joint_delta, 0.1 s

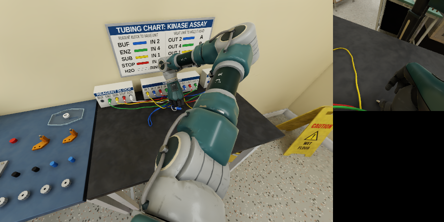R joints 37 113 -69 88 -59 97 44, 147 -581 53, -23 -19 -96, -42 90 -8, 11, tips 15 29 124, 15 65 125, 7 44 74, -10 40 66, -21 39 59. Torso joints 644. Base. Head -72 46. Camera 75 -83 517, 21 -66 -72, -95 -31 0

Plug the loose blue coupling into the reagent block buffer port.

R496494467484499470471499t500500500i500500500m500500500r500500500l500499500 B500500500
